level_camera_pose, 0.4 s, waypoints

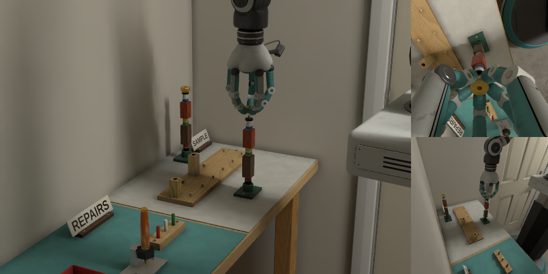R 99 464 1511, 0 100 0, -22 0 -98, 19, tips 0 -18 147, 17 -6 146, 10 14 147, -10 14 146, -17 -5 147. Camera 683, 0 34 94, 100 0 0
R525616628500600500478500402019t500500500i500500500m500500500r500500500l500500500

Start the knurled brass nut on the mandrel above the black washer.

R525618628500600500478500402004t500514493i482507489m490483489r510486490l519503489
